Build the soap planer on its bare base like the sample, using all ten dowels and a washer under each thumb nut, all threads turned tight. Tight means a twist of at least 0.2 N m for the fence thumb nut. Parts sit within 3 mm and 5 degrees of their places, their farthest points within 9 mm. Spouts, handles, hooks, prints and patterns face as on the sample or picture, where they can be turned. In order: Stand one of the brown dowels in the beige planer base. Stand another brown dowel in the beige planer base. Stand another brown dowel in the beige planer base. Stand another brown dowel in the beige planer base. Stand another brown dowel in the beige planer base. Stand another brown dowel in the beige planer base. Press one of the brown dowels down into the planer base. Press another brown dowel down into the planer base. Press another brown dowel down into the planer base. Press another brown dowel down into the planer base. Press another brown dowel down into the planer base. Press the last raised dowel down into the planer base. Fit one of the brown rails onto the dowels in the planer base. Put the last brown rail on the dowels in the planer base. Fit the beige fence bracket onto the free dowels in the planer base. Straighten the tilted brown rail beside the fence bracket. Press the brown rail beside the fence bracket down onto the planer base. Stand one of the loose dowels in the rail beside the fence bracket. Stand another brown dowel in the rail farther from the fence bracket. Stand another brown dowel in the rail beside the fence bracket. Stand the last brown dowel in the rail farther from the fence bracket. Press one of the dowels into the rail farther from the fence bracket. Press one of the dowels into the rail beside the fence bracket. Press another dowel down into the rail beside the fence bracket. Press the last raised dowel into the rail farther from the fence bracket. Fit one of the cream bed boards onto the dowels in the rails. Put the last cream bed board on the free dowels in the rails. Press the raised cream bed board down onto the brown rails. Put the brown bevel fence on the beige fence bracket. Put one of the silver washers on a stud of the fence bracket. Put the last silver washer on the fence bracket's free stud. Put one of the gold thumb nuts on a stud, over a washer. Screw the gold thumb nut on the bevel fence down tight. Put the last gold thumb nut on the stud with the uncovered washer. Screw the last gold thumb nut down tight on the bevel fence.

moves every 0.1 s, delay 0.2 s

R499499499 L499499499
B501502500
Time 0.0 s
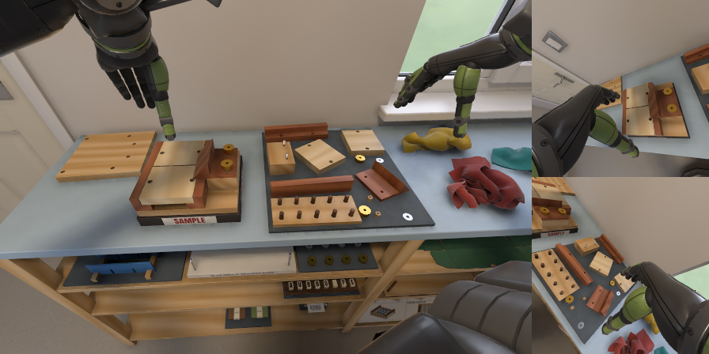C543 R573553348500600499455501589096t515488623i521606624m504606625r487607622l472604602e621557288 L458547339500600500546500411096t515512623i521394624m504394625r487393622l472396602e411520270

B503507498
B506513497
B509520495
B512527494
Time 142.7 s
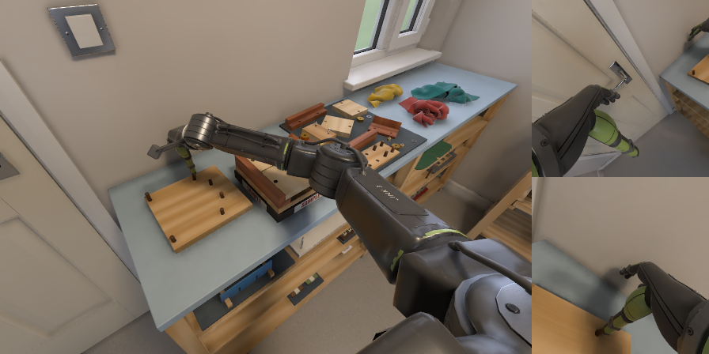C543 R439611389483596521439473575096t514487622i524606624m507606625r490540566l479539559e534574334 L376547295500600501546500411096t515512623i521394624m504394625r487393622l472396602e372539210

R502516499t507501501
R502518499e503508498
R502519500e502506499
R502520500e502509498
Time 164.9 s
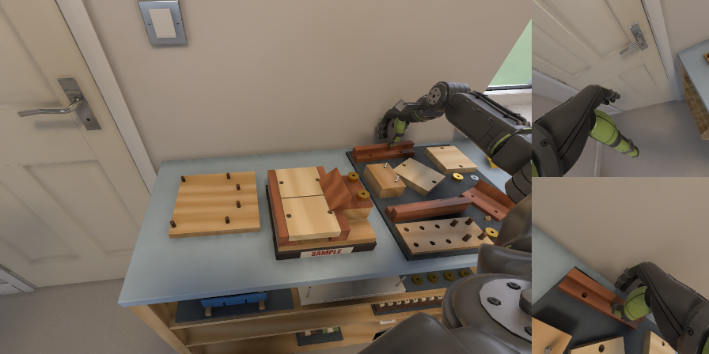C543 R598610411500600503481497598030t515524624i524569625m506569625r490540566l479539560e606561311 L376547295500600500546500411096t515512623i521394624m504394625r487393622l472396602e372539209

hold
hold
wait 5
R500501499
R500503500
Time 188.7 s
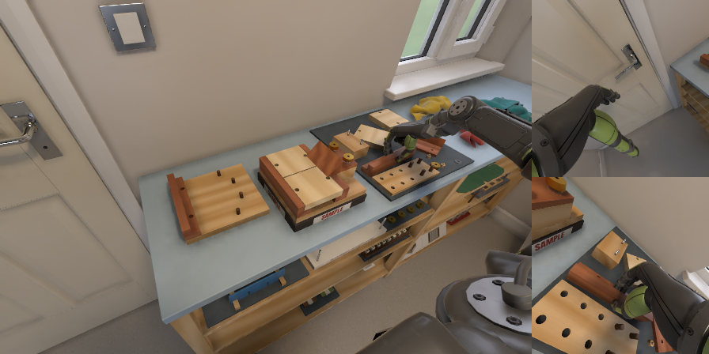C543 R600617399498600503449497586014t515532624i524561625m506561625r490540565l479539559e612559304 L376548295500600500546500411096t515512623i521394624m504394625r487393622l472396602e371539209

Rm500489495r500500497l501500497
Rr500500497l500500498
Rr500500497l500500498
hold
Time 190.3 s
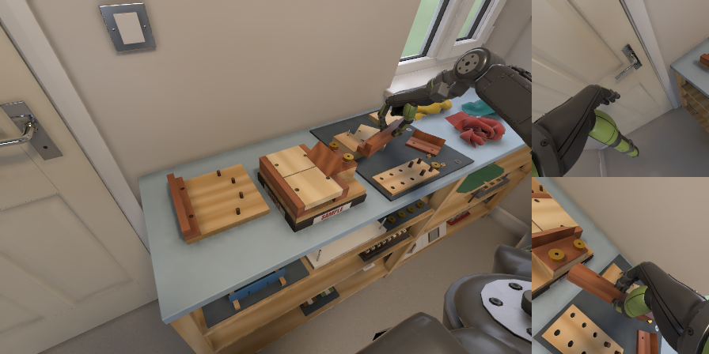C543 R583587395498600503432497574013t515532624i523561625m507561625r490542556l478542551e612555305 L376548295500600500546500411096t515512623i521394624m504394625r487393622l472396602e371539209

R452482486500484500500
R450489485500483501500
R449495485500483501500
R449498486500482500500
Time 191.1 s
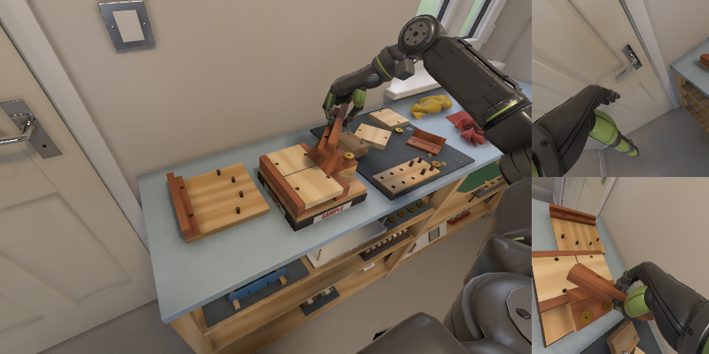C543 R541578383497600502405496532013t515532624i523561625m507561625r490542556l478542551e601556317 L376547295500600500546500411096t515512623i521394624m504394625r487393622l472396602e372538209

R449502485500483500500
R450506486500483501500
R451510486500483501500e472505517
R451513486500483500500e470504516
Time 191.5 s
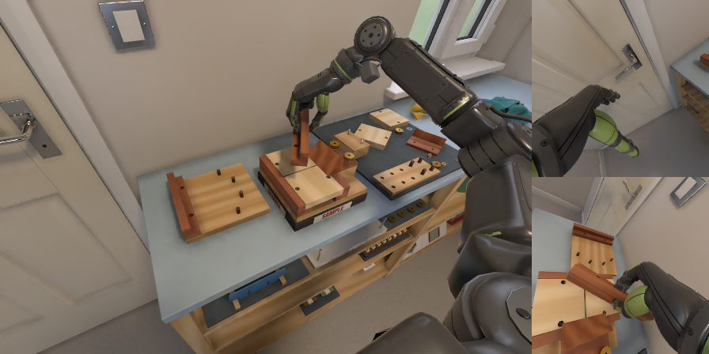C543 R519579377496600500400496507013t515532624i523561625m507561625r490542556l478542551e590558325 L376547294500600500546500411096t515512623i521394624m504394625r487393622l472396602e372538209

R452515486501483500500
R453518486501484500500
R455521487500485501500
R456523487500485501500
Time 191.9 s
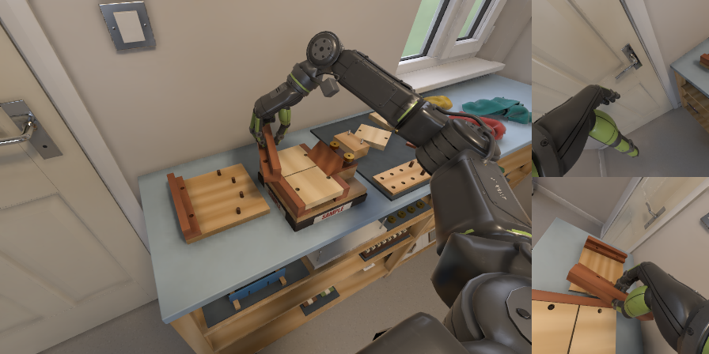C543 R498587371496600500402496482013t515532624i523561625m507561625r490542556l478542551e576562332 L376547294500600500546500411096t515512623i521394624m504394625r487393622l472396602e372539209

R459525488500486500500
R464524490500487500500
R472522492500490500500
R481519494501493501500
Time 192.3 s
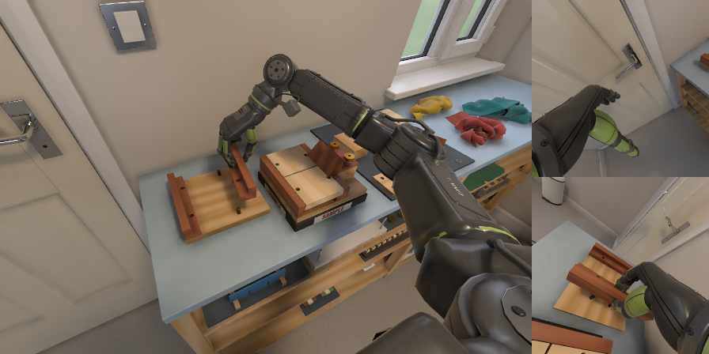C543 R480598366496600498408496461013t515532624i523561625m507561625r490542556l478542551e561567335 L376547294500600500546500411096t515512623i521394624m504394625r487393622l472396602e372539209

R490515496
R497510498
R501505499500500500500e500500500
Re499498501
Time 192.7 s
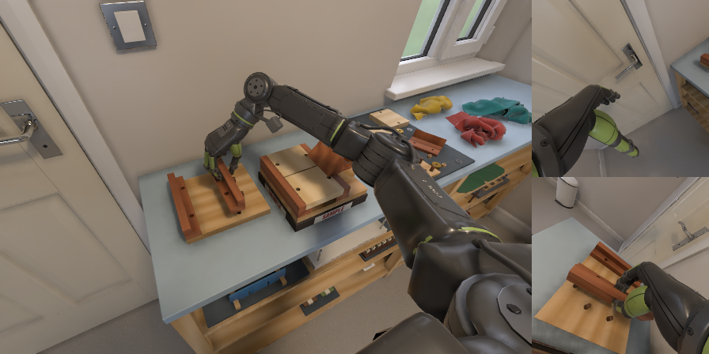C543 R474605365496600499411496455013t515532624i523561625m507561625r490542556l478542551e556570335 L376547294500600500546500411096t515512623i521394624m504394625r487393622l472396602e372539209

R501498500
hold
hold
hold
hold
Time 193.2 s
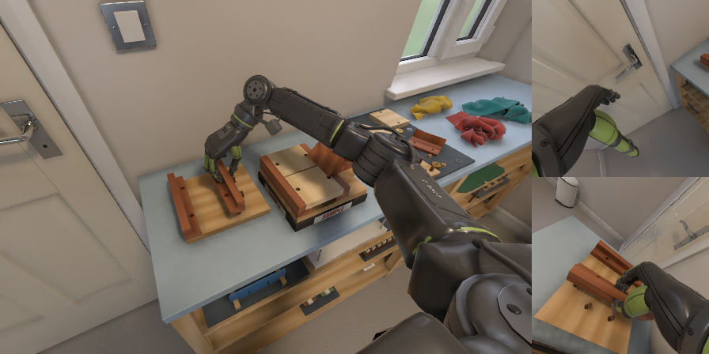C543 R474606365496600499411496455013t515532624i523561625m507561625r490542556l478542551e556570336 L376547294500600500546500411096t515512623i521394624m504394625r487393622l472396602e372539209

R503499499
hold
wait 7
R500500500499501500500
R500501500498502499500
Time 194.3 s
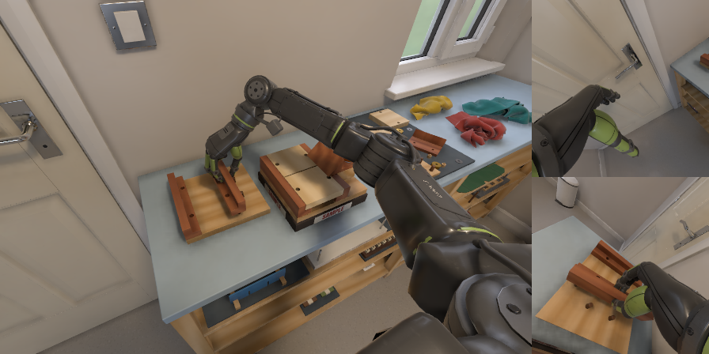C543 R475606365496600499411496455013t515532624i523561625m507561625r490542556l478542551e556570335 L376547294500600500546500411096t515512623i521394624m504394625r487393622l472396602e372539209

R500503499498501499500
R501504499
R501503499
R501501500
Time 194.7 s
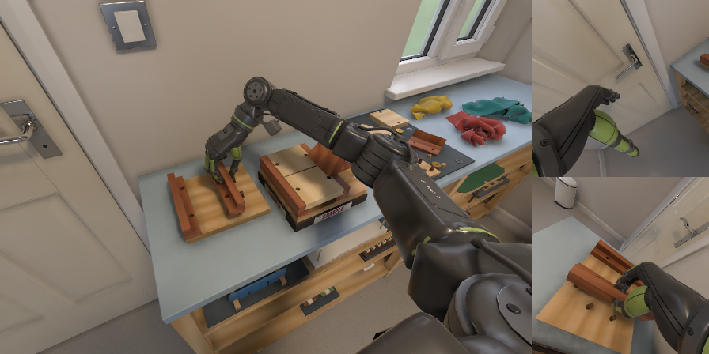C543 R475608365497600496410496457013t515532624i523561625m507561625r490542556l478542551e555570335 L376547294500600500546500411096t515512623i521394624m504394625r487393622l472396602e372539209

hold
Rt504524491m499490496r500501500
R501499499
hold
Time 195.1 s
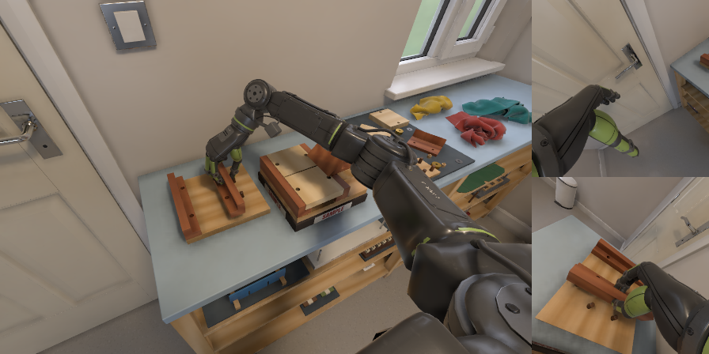C543 R475608365497600497410496457013t515532624i523561625m507561625r490542556l478542551e555571335 L376547294500600500546500411096t515512623i521394624m504394625r487393622l472396602e372539209

Rt504528488i498486495m499488494
R501499499t506537482i497482493m498483492
R501500499t506538481i497481492m498482491
R501502499i497480492
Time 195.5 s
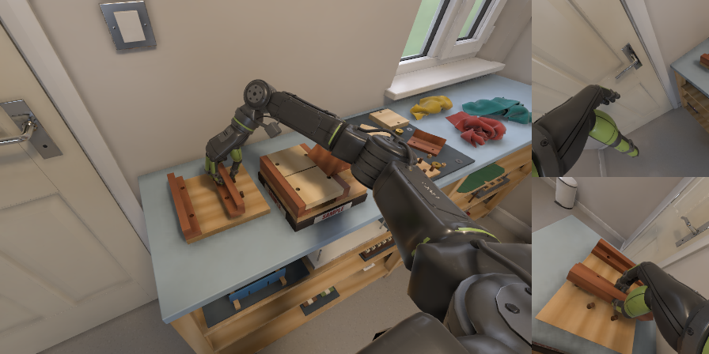C543 R475608365497600497410496457013t515533624i524561625m506561625r490543556l478542551e555571335 L376547294500600500546500411096t515512623i521394624m504394625r487393622l472396602e372539209

R501503500
R501504500
R501506499
R501508499
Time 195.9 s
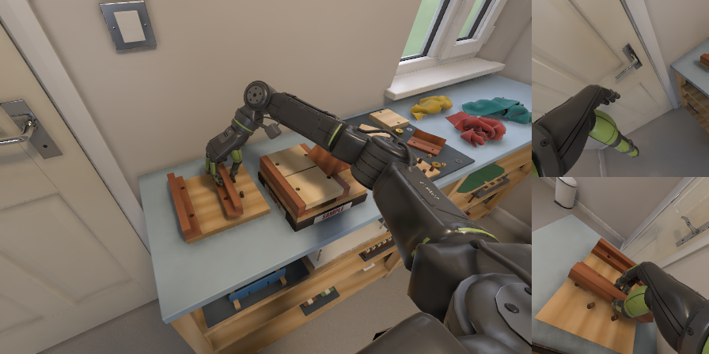C543 R474609365497600497410495457012t516533624i525561626m504560625r490543556l478542551e555571335 L376547294500600501546500411096t515512623i521394624m504394625r487393622l472396602e372539209

R501510499
R502512499
R502514499
R502516499
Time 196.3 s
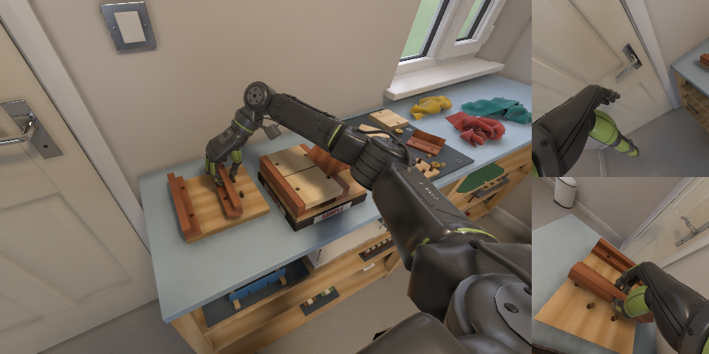C543 R474609366496600497410495457012t516533624i525561625m504560625r490543556l478542551e555572336 L376547295500600501546500411096t515512623i521394624m504394625r487393622l472396602e372539210

R502518500
R502520500
R502522500
R502523500
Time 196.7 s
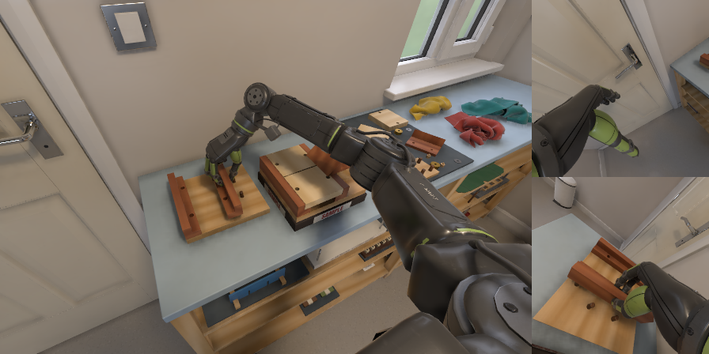C543 R474610366495600497410495457012t516533624i525561625m504560625r490543556l478542551e554572336 L376547295500600501546501411096t515512623i521394624m504394625r487393622l472396602e372539210

R502522500
R503524500
R503525500
R504525501
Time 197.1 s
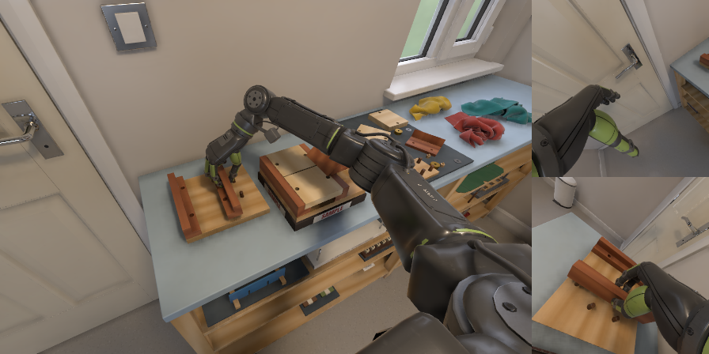C543 R473611366495600497410494457012t516533624i525561625m504561625r490543556l478542551e554573336 L376547295500600501546501411096t515512623i521394624m504394625r487393622l472396602e372539210

R504524501
R505520501
R505516501
R505513501
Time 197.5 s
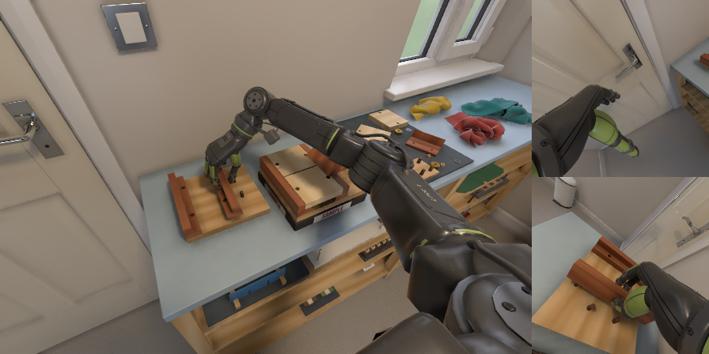C543 R473612366495600498410494457013t517533624i526562626m503561625r490543556l478542551e554573336 L376547295500600501546501411096t515512623i521394624m504394625r487393622l472396602e372539210

R505510501
hold
R504510501
hold
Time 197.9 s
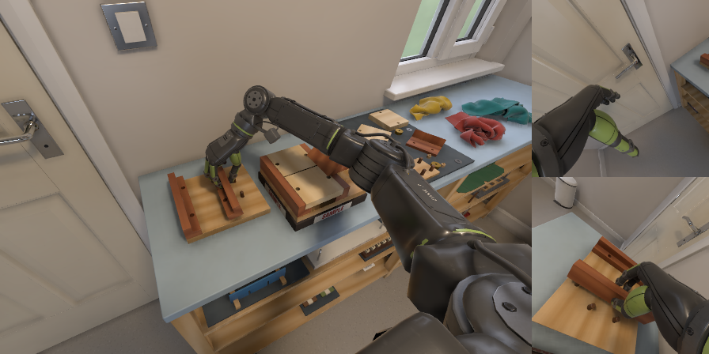C543 R474611365496600497410495456013t517534624i526562626m503561625r490543556l478542551e555573336 L376547295500600501546500411096t515512623i521394624m504394625r487393622l472396602e372539210

hold
Rt501520493i497489496m501490496
Rt500499500i500499500m500499500
Rt500498500i500502500m500502500
Rt500496500i500504500m499504500
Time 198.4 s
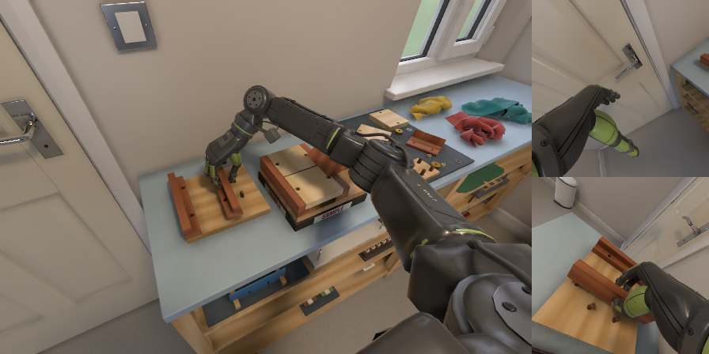C543 R474611365496600497410495456014t517533624i525562626m504562625r490543556l478542551e554573336 L376547295500600501546500411096t515512623i521394624m504394625r487393622l472396602e372539210

Rt500494500i500507500m500507501r500499502l500499501
R504506500t499493500i499506499m501508502r500498504l501497503
Rt499496500i499502499m502507501r500499503l500499504
Rt499499500i498499499m502504501r500499506l500499503
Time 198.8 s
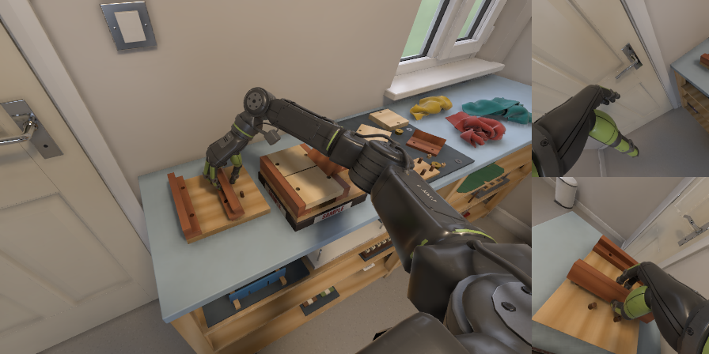C543 R474613365496600497410495456026t516527624i526569626m503568624r490542557l478541551e555574335 L376547295500600500546500411096t515512623i521394624m504394625r487393622l472396602e372539209

Rm503502501l500501504
Ri499498500r500499505l501499504
Ri499498500m503500501r500500502l501499504
Ri500498500m501499500r500500502
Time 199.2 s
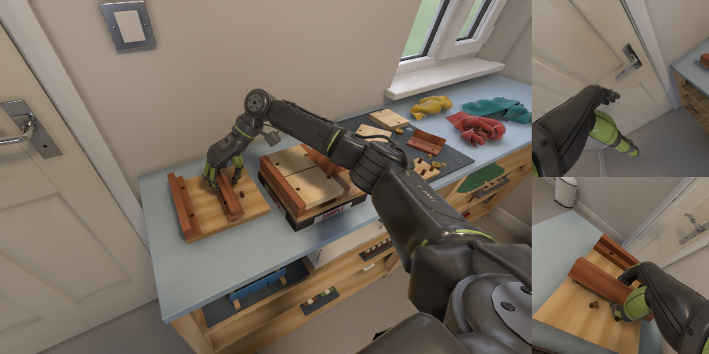C543 R474614365496600497410495457032t515525624i524570625m506573625r490541564l478540556e555574335 L376547294500600500546500411096t515512623i521394624m504394625r487393622l472396602e372539209

Ri500498500m501498500
R502496500t500486500i500514500m501513499
R502487500t500474500i500530499m502528498e500492502
R501475500t500467499i499536498m499534498e500486503
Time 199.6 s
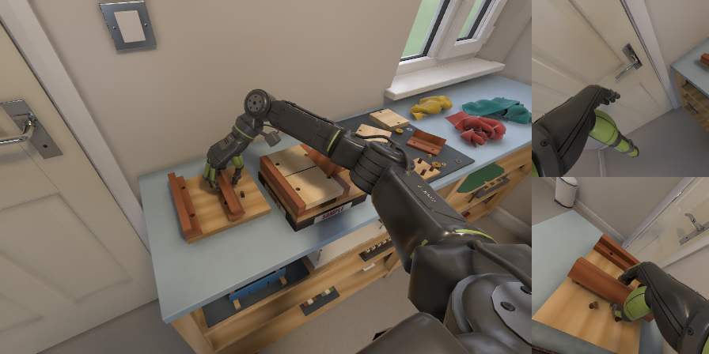C543 R474614365497600497410496457032t515525624i524569625m508574626r490540566l479539559e555574335 L376547294500600501546500411096t515512623i521394624m504394625r487393622l472396602e372539209

R500465499t500475498i500522498m497521499e498483504
R508463502500504500500i500507499m497507500e506483503
R522467510500510500500t500495499i501502500
R535472517500515500500m500499501
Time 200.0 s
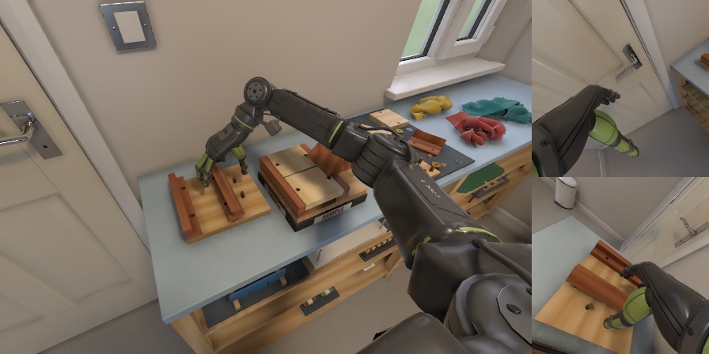C543 R475603365497600497410496457096t515491623i523605624m507607624r490540566l479539559e556567336 L376547294500600500546500411096t515512623i521394624m504394625r487393622l472396602e372539209

R541478520500517500500
R542482521500518500500i500499500
R541483521500519500500
R541483521500519500500
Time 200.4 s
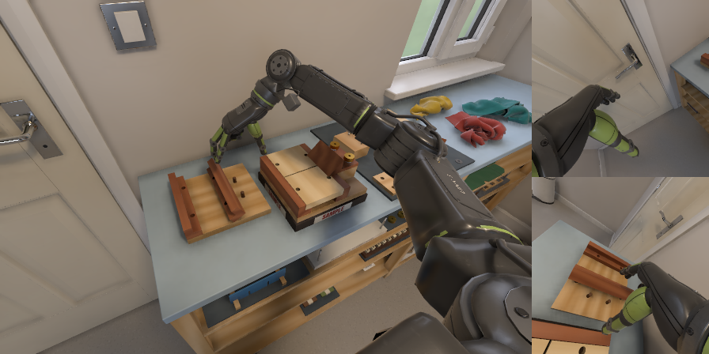C543 R489592373497600498402496479096t515488623i524606624m506606625r490540566l479539559e569563334 L376547294500600500546500411096t515512623i521394624m504394625r487393622l472396602e372539209

R541485521501518500500
R541488521501518499500e524490491
R541491520500518499500
R541493521500519500500
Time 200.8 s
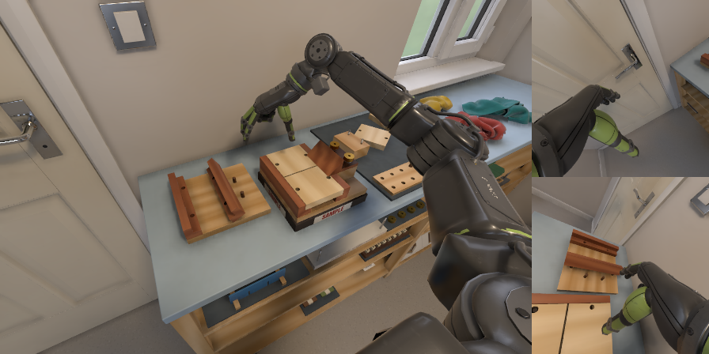C543 R507585382496600499400496506096t515488623i524605624m507606625r490540566l479539559e581560330 L376547294500600500546500411096t515512623i521394624m504394625r487393622l472396602e372539209

R541497521500519500500
R541500521500518499500
R541502520501518499500
R541504520501518499500
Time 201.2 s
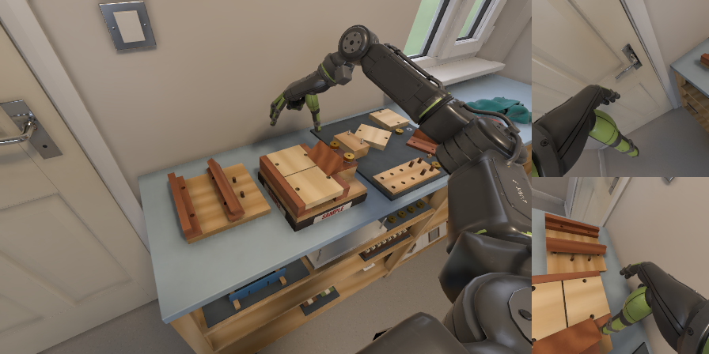C543 R524583392497600500406497534096t515488623i524605624m507606625r490540566l479539559e589558326 L376547294500600500546500411096t515512623i521394624m504394625r487393622l472396602e372539209

R541507521500519499500
R540513521500519500500
R540518521501518500500e510500493
R540523520501518499500
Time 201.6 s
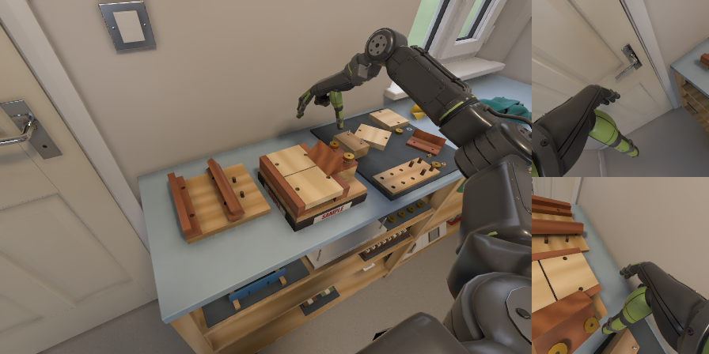C543 R542586402498600501419498559096t515488623i524605624m507606625r490540566l479539559e594559323 L376547294500600500546500411096t515512623i521394624m504394625r487393622l472396602e372539209

R540525520501518499500
R538526519500517499500
R534524517500516499500
R525522513501512499500
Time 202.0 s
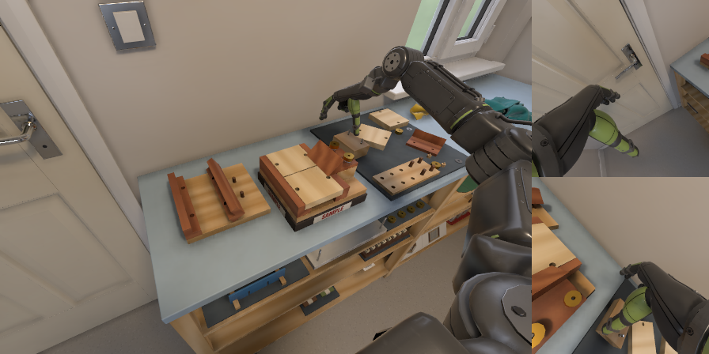C543 R559597411499600502438498578096t515488623i524606624m507606625r490540566l479539559e596560321 L376547294500600500546500411096t515512623i521394624m504394625r487393622l472396602e372539209

R516521508501507500500
R508517503500504500500
R502510500
R499505499
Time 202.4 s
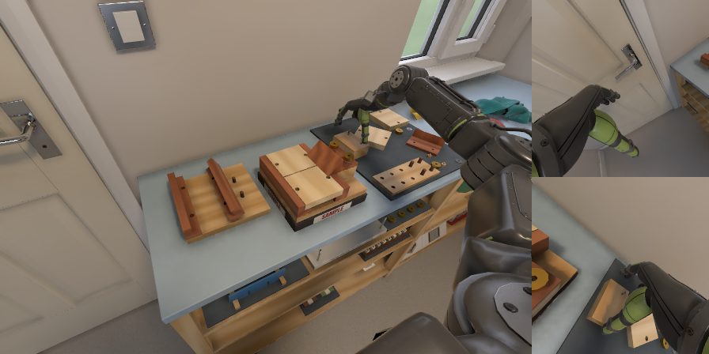C543 R569607416499600502451498587096t515488623i524606624m507606625r490540566l479539559e595563321 L376547294500600500546500411096t515512623i521394624m504394625r487393622l472396602e372539209

hold
hold
hold
hold
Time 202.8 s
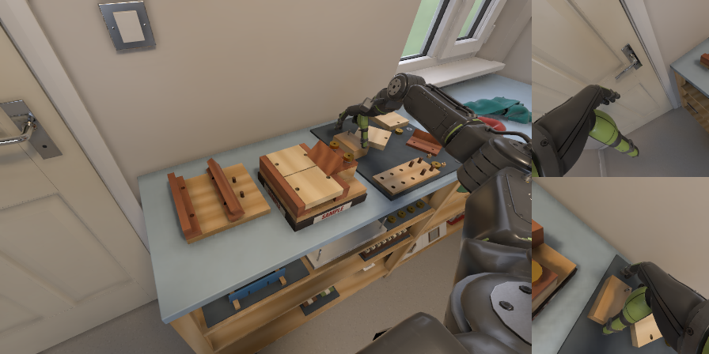C543 R569610416500600501451499587096t515488623i524606624m507606625r490540566l479539559e595563321 L376547294500600500546500411096t515512623i521394624m504394625r487393622l472396602e372539209

hold
hold
R499497499
hold
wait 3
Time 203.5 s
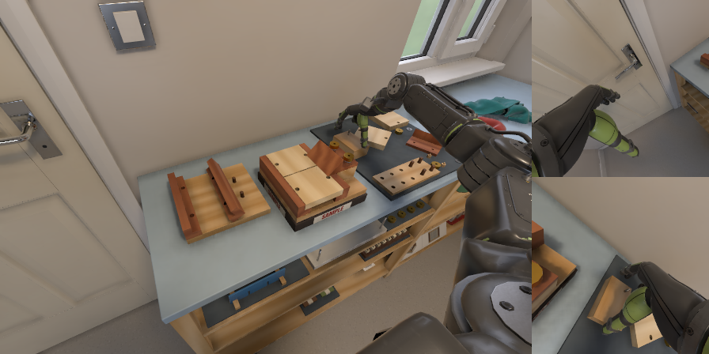C543 R569609416500600501451499587096t515488623i524606624m507606625r490540566l479539559e595563321 L376547294500600500546500411096t515512623i521394624m504394625r487393622l472396602e372539209

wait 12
R500501499
R500503499
R499506499
R500509499
R500510499
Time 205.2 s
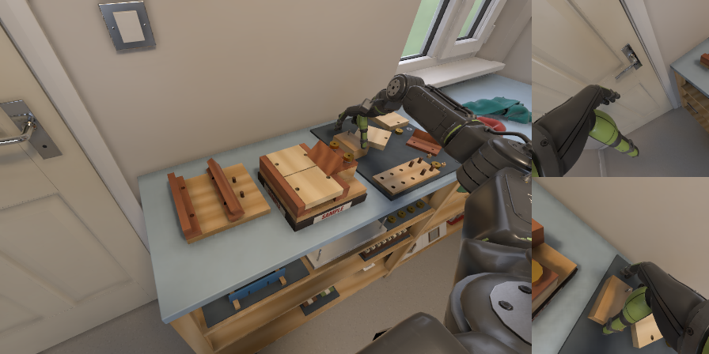C543 R569612416500600501451499587096t515488623i524606624m507606625r490540566l479539559e595564321 L376547294500600500546500411096t515512623i521394624m504394625r487393622l472396602e372539209

R500509499
R500506499
R500504499
hold
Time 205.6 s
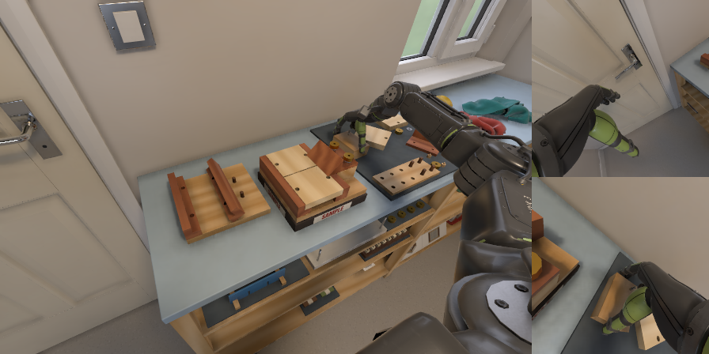C543 R569616416500600501451499587096t515488623i524606624m507606625r490540566l479539559e594565321 L376547294500600500546500411096t515512623i521394624m504394625r487393622l472396602e372539209

hold
hold
Rt500510502i500490502m500495500
hold
Rt500504501i500497501m500495500
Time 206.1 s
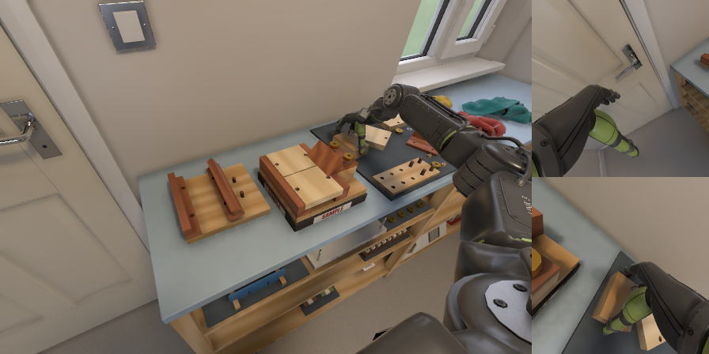C543 R569616416500600501451499587096t515490623i524603625m507604625r490540566l479539559e594566321 L376547294500600500546500411096t515512623i521394624m504394625r487393622l472396602e372539209

Rt500510502i499495501m500498500
Rt501525504i499487503m500491501r500500498l500500498
Rt501539502i499480503m500484500r500500497
Rt502543501i499477503m499481500l501500497
Ri498476503r500500497
Rm499480500r500500497l501501497
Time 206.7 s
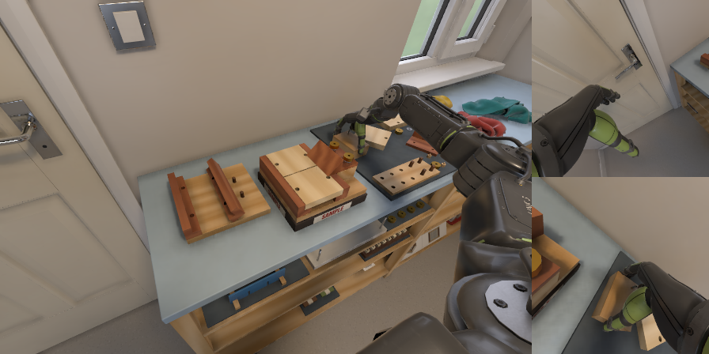C543 R569616416500600501452499587095t515493624i524603625m507603625r490540564l479539557e594566321 L376547294500600500546500411096t515512623i521394624m504394625r487393622l472396602e372539209

Rr500500497
hold
Ri499476503r500500497l500500498
hold
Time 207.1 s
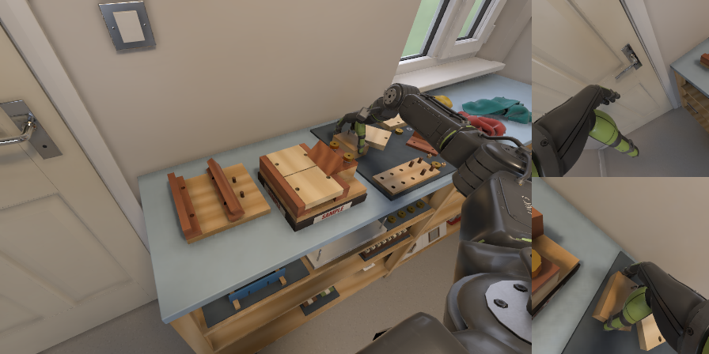C543 R569616416500600501451499587095t515493624i523603624m506603625r490540560l479540554e594566321 L376547294500600500546500411096t515512623i521394624m504394625r487393622l472396602e372539209

R500500498
Rt501541500m500480500r499501498l500501498
R500500499
hold
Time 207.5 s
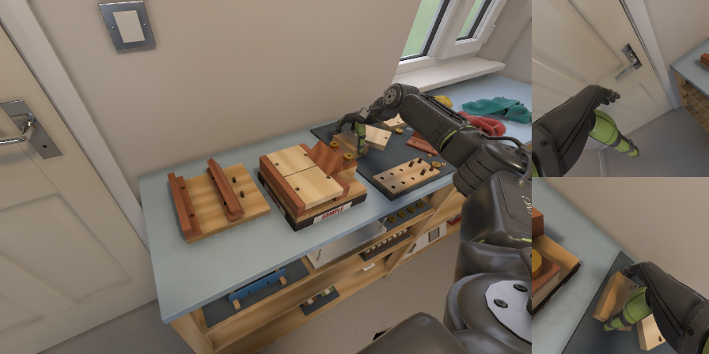C543 R569616416500600501451499587095t515493624i524603624m506603625r490541557l479541552e594566321 L376547294500600500546500411096t515512623i521394624m504394625r487393622l472396602e372539209

Rr500501499l500501499
R500499499
R500496499
R500491499t502541501r500502499
R498482498
R494474495
R488466492
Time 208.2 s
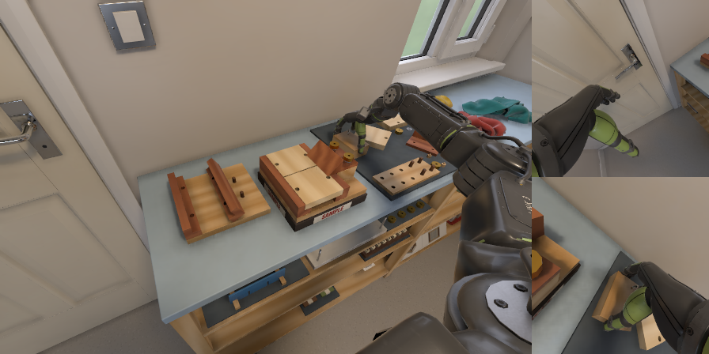C543 R569614416500600501451499587095t514492624i524603625m506603625r490543556l478542551e595565321 L376547294500600500546500411096t515512623i521394624m504394625r487393622l472396602e372539209

R482460489e506486497
R478456487e505484498
R476455486
R472456484
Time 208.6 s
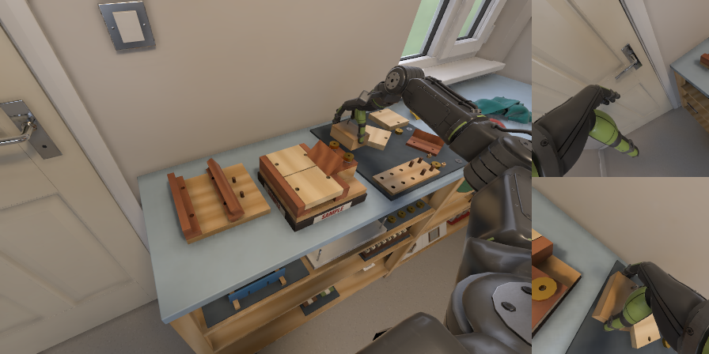C543 R563600413500600502451498587095t514492624i524602625m506602625r490543555l478542551e597559320 L376547294500600500546500411096t515512623i521394624m504394625r487393622l472396602e372539209

R468460482500501500500
R463469479
R458479476
R454487474
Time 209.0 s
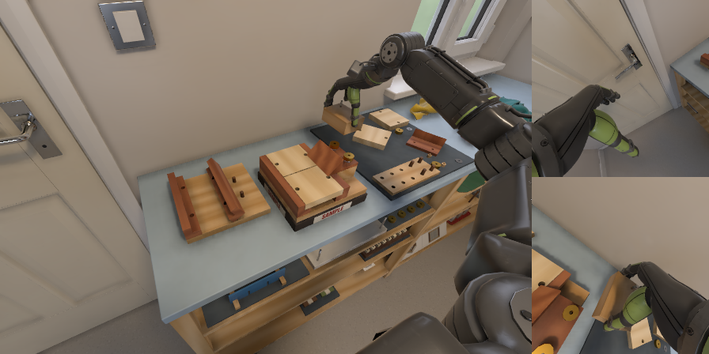C543 R549581405500600502453498588095t514492624i524602625m506602625r490543555l478542551e597555321 L376547294500600500546500411096t515512623i521394624m504394625r487393622l472396602e372538209

R453493474500501500500
R453497474e491497507
R453499474e488498508
R454500474
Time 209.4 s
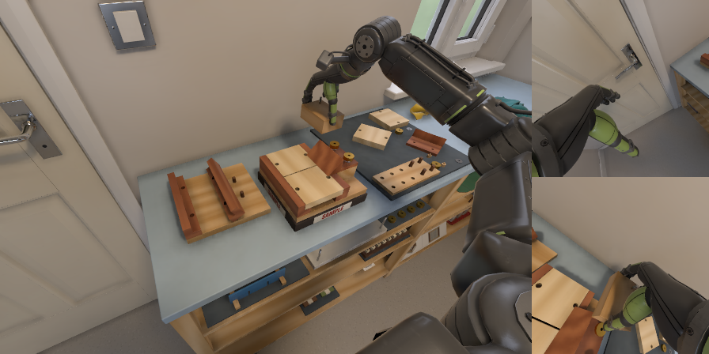C543 R531578396500600502453498588095t514492624i524602625m506602625r490543555l478542551e594554323 L376547294500600500546500411096t515512623i521394624m504394625r487393622l472396602e372538209

R454504474
R455508474500501501500
R455512475
R456514475499501500500
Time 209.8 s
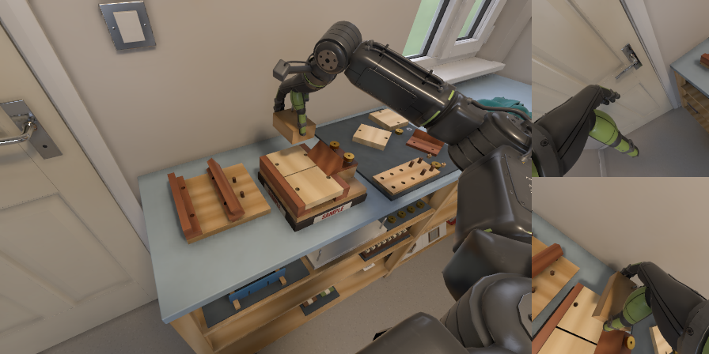C543 R511580385500600502454498589095t514492624i524602625m506602625r490543555l478542551e586556328 L376547294500600500546500411096t515512623i521394624m504394625r487393622l472396602e372539209

R457515476
R461515478e474505510
R466514480t503541501e476504508
R475513485e480505506 Le500502503
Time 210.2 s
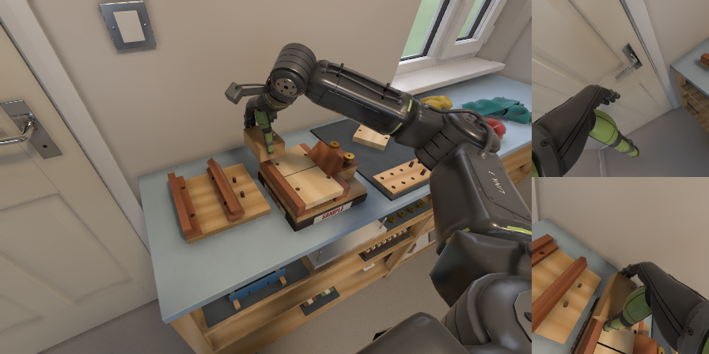C543 R492587374500600501455499589095t514492624i524602625m506602625r490543555l478542551e574559333 L376547294500600500546500411096t515512623i521394624m504394625r487393622l472396602e372538209

R484514490e488508503
R493511495e495506501
R499506499e499502500
R502503500501501500500
